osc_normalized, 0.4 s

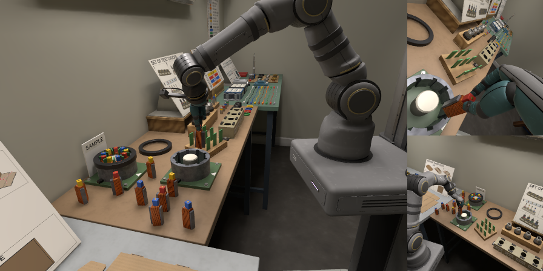R 469 -84 1000, 1 0 -100, -26 -97 0, 1, tips 13 30 104, 14 49 105, 6 38 53. Base. Camera 441 656 1274, 2 -92 -38, -100 0 -5

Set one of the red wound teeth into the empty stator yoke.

[0.000, -0.002, -0.011, -0.003, 0.005, -0.015, 1.00, 0.000, 0.000, 0.000, 0.000, 0.000, 0.000, 0.000, 0.000, 0.000, 0.000, 0.000, 0.000]
